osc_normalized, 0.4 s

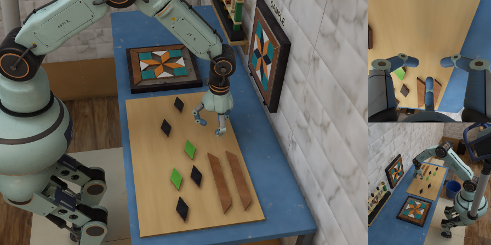R 516 -130 49, -5 -3 -100, 91 -42 -3, 48, tips 0 -32 132, 27 16 133, -28 16 133. Base. Camera 249 -1085 1003, 13 71 -69, 99 -17 1

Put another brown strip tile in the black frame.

[0.122, -0.540, -0.003, 0.046, 0.028, 0.322, 0.32, 0.000, 0.000, 0.000, 0.000, 0.000, 0.000, 0.000, 0.000, 0.000, 0.000, 0.000, 0.000]
